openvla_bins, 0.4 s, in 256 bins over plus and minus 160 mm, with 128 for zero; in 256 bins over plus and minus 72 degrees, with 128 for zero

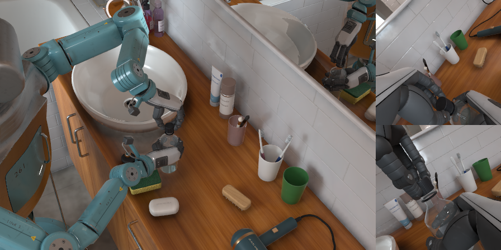R -53 47 1502, 8 -45 89, 100 8 -5, 12, tips 15 28 122, 20 58 122, 3 52 123. L -56 2 1418, -1 71 71, -97 16 -18, 16, tips 14 -31 124, 23 -65 126, 4 -59 124. Camera 1190, 2 -70 -71

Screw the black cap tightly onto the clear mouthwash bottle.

128 128 128 128 128 128 0 128 128 128 128 128 128 128 128 128 129 128 128 127 176 178 0 128 128 128 128 128 128 128 127 129
